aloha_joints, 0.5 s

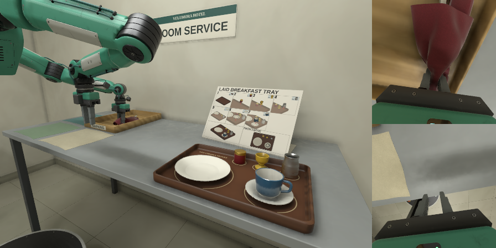R joints 58 64 -98 144 -129 81 -96, 290 -246 141, 0 -1 -100, -1 -100 1, 30. L joints 62 3 -87 57 -112 77 59, 630 -42 33, -4 -1 -100, 5 -100 1, 18. Torso joints 788. Base. Camera -182 -993 335, 83 49 -25, 51 -86 0
[1.081, 0.049, -1.526, 0.994, -1.957, 1.338, 1.026, 0.16, 1.019, 1.118, -1.719, 2.507, -2.245, 1.416, -1.668, 0.28, 0.788, 0.000, 0.000, 0.000]

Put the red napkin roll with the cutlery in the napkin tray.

[1.074, 0.050, -1.511, 0.981, -1.952, 1.343, 1.102, 0.13, 1.019, 1.118, -1.718, 2.506, -2.245, 1.416, -1.668, 0.28, 0.788, 0.000, 0.000, 0.000]
